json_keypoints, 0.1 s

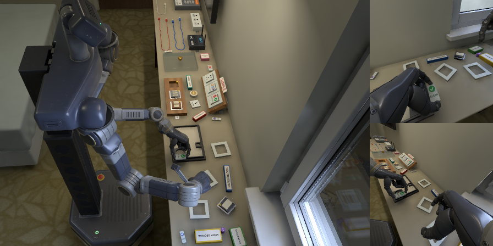R 419 -276 185, -22 35 -91, 85 53 0, 41, tips 15 8 124, 15 85 125, 6 43 74, -10 40 66, -22 39 60. L 397 -74 83, 0 -50 -87, -100 0 -1, 29, tips 16 -16 124, 15 -76 125, 6 -45 63, -10 -42 56, -22 -42 51. Base. Camera 257 -897 1327, 11 63 -77, 99 -11 6
{"right": {"points": [444.8, -318.6, 294.5, 392.9, -292.6, 185.1, 444.7, -260.0, 185.4], "thumb": [14.9, 8.1, 124.4], "index": [14.6, 85.5, 125.4], "middle": [6.2, 43.3, 74.4], "ring": [-9.7, 39.9, 65.8], "little": [-21.7, 39.3, 59.8]}, "left": {"points": [396.5, -14.6, 187.0, 372.6, -74.3, 82.8, 421.5, -74.5, 83.1], "thumb": [15.7, -16.3, 124.4], "index": [14.9, -75.7, 125.3], "middle": [6.3, -44.8, 62.8], "ring": [-10.2, -42.5, 56.0], "little": [-21.9, -42.0, 51.2]}, "base": [0.0, 0.0, 0.000]}

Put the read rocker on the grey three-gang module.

{"right": {"points": [443.3, -332.2, 280.2, 391.0, -317.4, 168.9, 436.9, -277.2, 169.4], "thumb": [14.9, 7.9, 124.4], "index": [14.7, 85.6, 125.4], "middle": [6.2, 43.3, 74.5], "ring": [-9.7, 40.3, 65.7], "little": [-21.5, 39.3, 59.9]}, "left": {"points": [399.7, 39.9, 189.5, 383.0, -19.9, 85.4, 416.6, -20.1, 85.5], "thumb": [16.7, -34.3, 121.4], "index": [16.7, -58.8, 122.2], "middle": [6.3, -44.8, 62.7], "ring": [-10.7, -42.1, 56.0], "little": [-21.5, -42.0, 51.3]}, "base": [0.0, 0.1, 0.000]}
